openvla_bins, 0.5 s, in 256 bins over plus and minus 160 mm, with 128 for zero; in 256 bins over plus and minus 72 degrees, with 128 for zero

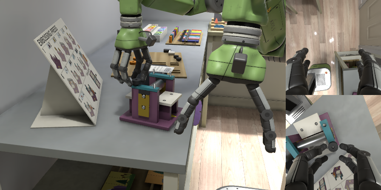R -31 -48 930, 0 93 37, -71 26 -65, 32, tips 19 -24 146, 18 24 146, -18 23 147, -18 -23 147. L 138 65 549, -13 98 16, -96 -17 24, 126, tips 18 74 147, 18 -74 147, -18 -74 147, -18 74 147. Base. Camera 1229, 0 -93 -36

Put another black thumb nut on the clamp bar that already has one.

131 110 130 128 124 126 72 128 126 128 128 129 128 128 130 128 128 126 128 128 128 128 128 128 128 255 128 128 128 128 128 128 128 128 128 128 128 128 128 128 128
